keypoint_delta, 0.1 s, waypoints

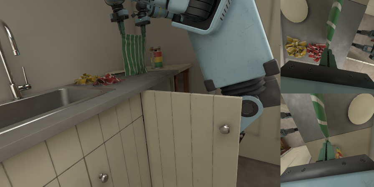R 42 -128 1200, -2 100 -1, -82 -1 58, 3. L -97 -137 1003, 5 100 8, 83 0 -56, 3. Base. Camera 1064, -3 26 96, 99 12 0

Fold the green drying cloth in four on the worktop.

R482491516496501503504501498 L482491516503501496496500501 B500500500
